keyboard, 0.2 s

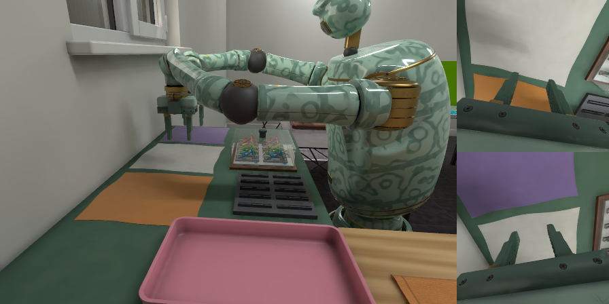R -132 250 997, 1 100 1, 100 -1 -9, 50. L -150 243 796, 0 100 0, 100 0 -9, 51. Base. Camera 346, 0 35 94, 100 -1 0

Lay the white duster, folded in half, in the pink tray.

B 10 6 -0.3
